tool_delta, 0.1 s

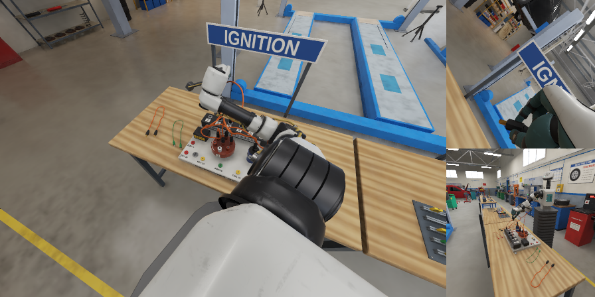R -5 401 639, 24 87 44, -10 -43 90, 4, tips 16 33 124, 16 58 125, 7 45 62, -11 42 56, -22 42 51. Base. Head -52 55. Camera 736, 0 82 57, 100 0 0

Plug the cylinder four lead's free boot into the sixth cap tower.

R525467464485499475496t503527489i505474488m500500500r500500500l500500500 B500500500
